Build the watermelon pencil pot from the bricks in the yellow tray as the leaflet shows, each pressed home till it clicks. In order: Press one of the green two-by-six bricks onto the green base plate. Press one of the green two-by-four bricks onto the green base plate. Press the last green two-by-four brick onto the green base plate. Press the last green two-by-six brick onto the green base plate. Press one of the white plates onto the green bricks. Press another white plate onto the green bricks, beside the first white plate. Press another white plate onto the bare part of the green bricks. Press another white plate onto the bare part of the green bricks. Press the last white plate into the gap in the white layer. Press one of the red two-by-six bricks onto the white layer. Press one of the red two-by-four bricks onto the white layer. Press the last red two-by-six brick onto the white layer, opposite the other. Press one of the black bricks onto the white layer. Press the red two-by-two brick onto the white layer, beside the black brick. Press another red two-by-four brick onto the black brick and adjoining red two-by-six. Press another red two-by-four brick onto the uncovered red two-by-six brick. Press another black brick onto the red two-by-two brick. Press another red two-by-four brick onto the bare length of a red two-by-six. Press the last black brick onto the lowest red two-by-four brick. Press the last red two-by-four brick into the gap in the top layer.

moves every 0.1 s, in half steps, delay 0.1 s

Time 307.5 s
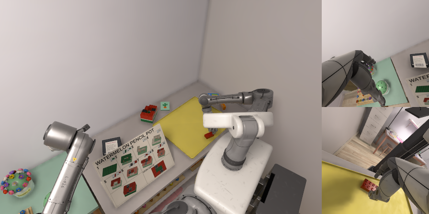C543 R586763472499600500544501410028t514520634i516581636m507547580r489543571e647684462 L404668363500600500579500438104t509510633i525388635m506387635r489387631e422662269

R502506498500500500500
hold
hold
hold
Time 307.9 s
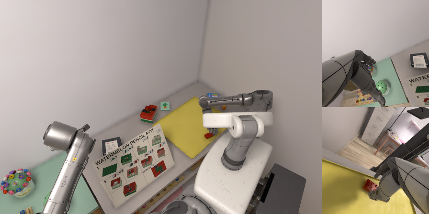C543 R587765471500600500546500411028t514520634i516581636m507547580r489543571e647686462 L404669363500600500579500438104t509510633i525388635m506387635r489387631e422662269

hold
R500504498
R502514498
R502522498
